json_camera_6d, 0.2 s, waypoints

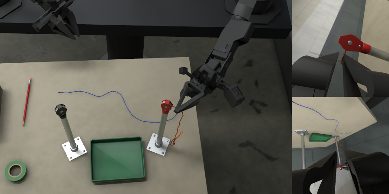R -213 -187 1197, 66 72 21, 61 -67 42, 14. L 83 30 977, -60 71 -38, -12 39 91, 9. Camera 1178, 4 -45 -89
{"right": {"position": [-0.213, -0.187, 1.197], "rotation": [-0.445, 0.155, 0.882, 0.605, -0.674, 0.424], "gripper": 0.014}, "left": {"position": [0.083, 0.030, 0.977], "rotation": [-0.794, -0.589, 0.151, -0.117, 0.391, 0.913], "gripper": 0.009}}

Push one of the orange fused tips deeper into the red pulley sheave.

{"right": {"position": [-0.213, -0.187, 1.197], "rotation": [-0.445, 0.154, 0.882, 0.605, -0.674, 0.424], "gripper": 0.014}, "left": {"position": [0.084, 0.028, 0.973], "rotation": [-0.801, -0.554, 0.227, -0.050, 0.441, 0.896], "gripper": 0.009}}
